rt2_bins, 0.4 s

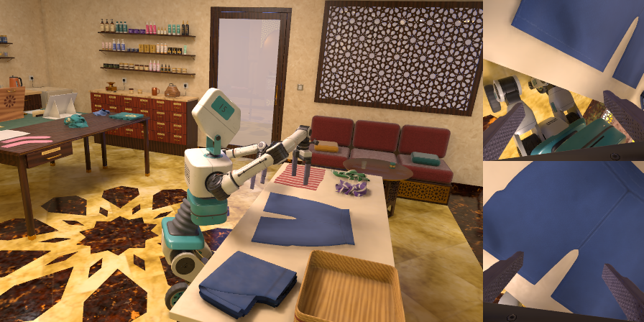R 521 -128 217, 0 0 -100, 0 -100 0, 128. L 390 156 80, -33 -59 -74, 16 -81 57, 128. Base. Camera -348 -1710 857, 30 90 -30, 95 -30 5

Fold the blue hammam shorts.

0 128 128 128 128 128 128 0 158 112 124 164 89 77 0 128 128 128
